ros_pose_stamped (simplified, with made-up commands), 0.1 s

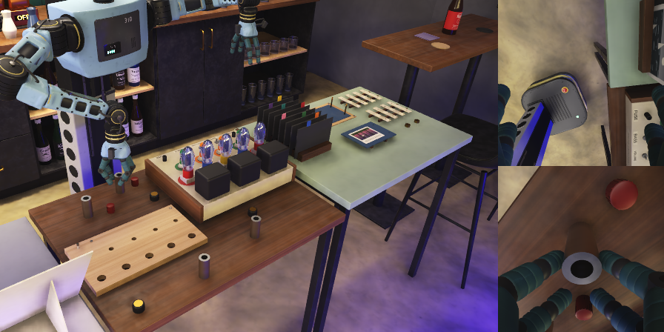R 361 -266 62, 7 -12 -99, 86 51 0, 24, tips 19 -19 132, 19 21 132, -19 16 131, -19 -16 131. L 372 399 305, 0 0 -100, 93 -37 0, 112, tips 19 66 131, 19 -66 131, -19 -66 131, -19 66 131. Base. Camera 1388 -1096 952, -45 71 -54, 82 57 7
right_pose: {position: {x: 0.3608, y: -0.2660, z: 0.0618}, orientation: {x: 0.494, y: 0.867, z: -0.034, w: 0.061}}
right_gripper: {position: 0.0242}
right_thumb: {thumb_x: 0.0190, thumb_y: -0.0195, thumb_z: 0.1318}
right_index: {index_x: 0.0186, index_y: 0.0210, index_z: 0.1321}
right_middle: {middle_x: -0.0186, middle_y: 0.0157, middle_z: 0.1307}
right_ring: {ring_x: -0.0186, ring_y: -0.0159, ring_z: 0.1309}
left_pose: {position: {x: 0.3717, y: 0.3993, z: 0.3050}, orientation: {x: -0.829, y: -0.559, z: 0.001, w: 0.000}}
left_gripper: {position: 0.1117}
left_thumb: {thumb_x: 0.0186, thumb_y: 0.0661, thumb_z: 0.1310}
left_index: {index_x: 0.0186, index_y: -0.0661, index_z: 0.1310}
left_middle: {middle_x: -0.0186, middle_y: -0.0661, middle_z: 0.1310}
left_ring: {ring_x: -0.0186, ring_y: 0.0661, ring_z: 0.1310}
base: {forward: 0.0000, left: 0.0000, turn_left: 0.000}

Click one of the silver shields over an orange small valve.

right_pose: {position: {x: 0.3612, y: -0.2659, z: 0.0690}, orientation: {x: 0.492, y: 0.868, z: -0.034, w: 0.061}}
right_gripper: {position: 0.0073}
right_thumb: {thumb_x: 0.0190, thumb_y: 0.0034, thumb_z: 0.1196}
right_index: {index_x: 0.0186, index_y: -0.0146, index_z: 0.1104}
right_middle: {middle_x: -0.0186, middle_y: -0.0139, middle_z: 0.1120}
right_ring: {ring_x: -0.0186, ring_y: 0.0151, ring_z: 0.1112}
left_pose: {position: {x: 0.3720, y: 0.3993, z: 0.3048}, orientation: {x: -0.829, y: -0.559, z: 0.000, w: 0.000}}
base: {forward: 0.0001, left: 0.0001, turn_left: 0.000}
